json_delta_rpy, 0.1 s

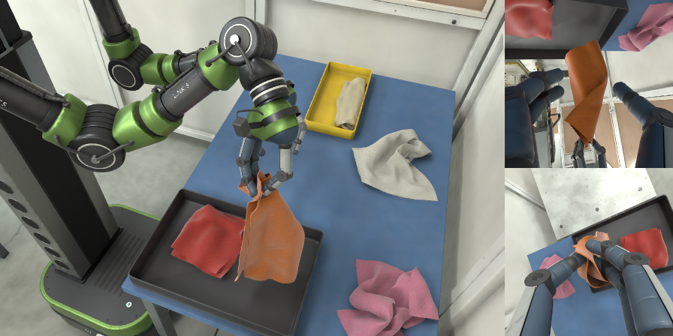R 643 -111 355, 3 -49 -87, -95 25 -17, 0, tips 0 -8 145, 12 4 146, -12 5 148. L 605 93 239, 31 -71 -63, 95 23 21, 60, tips 0 39 146, 12 -38 147, -12 -38 147. Base. Camera 790 -508 892, -25 61 -75, 93 38 0

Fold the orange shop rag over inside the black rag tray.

{"right": {"position": {"x": -0.7, "y": -0.6, "z": 0.8}, "rotation": {"roll": -1.2, "pitch": 0.8, "yaw": -1.3}}, "left": {"position": {"x": -0.5, "y": 0.0, "z": 0.8}, "rotation": {"roll": -0.9, "pitch": 0.5, "yaw": 0.2}}}
